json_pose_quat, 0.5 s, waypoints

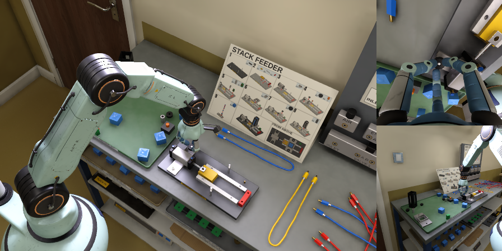R 464 -181 952, 1 -1 -100, -100 8 -1, 16, tips 0 -13 145, 15 7 146, -18 3 146. Base. Camera -181 -621 2104, 49 35 -80, 57 -82 -1
{"arm": {"position": [0.464, -0.181, 0.952], "rotation": [0.002, -0.677, 0.736, -0.006], "gripper": 0.016, "thumb": [0.000, -0.013, 0.145], "index": [0.015, 0.007, 0.146], "middle": [-0.018, 0.003, 0.146]}, "base": [0.000, 0.000, 0.000]}

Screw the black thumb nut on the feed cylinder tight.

{"arm": {"position": [0.463, -0.181, 0.957], "rotation": [-0.001, -0.781, 0.625, -0.003], "gripper": 0.034, "thumb": [0.000, -0.026, 0.147], "index": [0.020, 0.012, 0.147], "middle": [-0.020, 0.012, 0.146]}}
